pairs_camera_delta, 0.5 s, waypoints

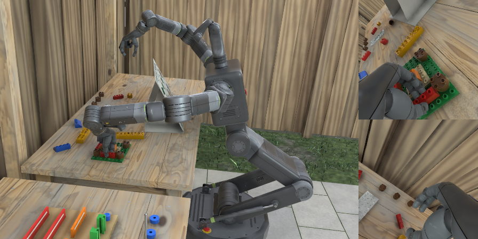R -275 -359 1964, -7 92 38, -99 -10 8, 38, tips 15 20 124, 24 73 125, 6 73 125, -10 40 66, -22 39 60. L -289 134 1456, -9 91 40, -20 38 -90, 10, tips 16 -32 124, 24 -58 125, 7 -56 125, -11 -43 56, -22 -42 51. Base. Camera 724, 6 -92 -38

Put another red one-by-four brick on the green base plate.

R: position x=-1 y=+0 z=+0 rotation rx=+0.1 ry=+0.0 rz=+0.0 grip=-1 thumb thumb_x=+0 thumb_y=+0 thumb_z=+0 index index_x=+0 index_y=+0 index_z=+0 middle middle_x=+0 middle_y=+0 middle_z=+0 ring ring_x=+0 ring_y=+0 ring_z=-1 little little_x=+0 little_y=+0 little_z=+0 | L: position x=-1 y=+10 z=+4 rotation rx=-0.3 ry=+0.6 rz=-0.2 grip=-10 thumb thumb_x=+2 thumb_y=-23 thumb_z=-8 index index_x=-2 index_y=+9 index_z=-4 middle middle_x=-2 middle_y=+11 middle_z=-5 ring ring_x=+0 ring_y=+0 ring_z=+0 little little_x=+0 little_y=+0 little_z=+0 | base forward=+0 left=+0 turn_left=+0.0
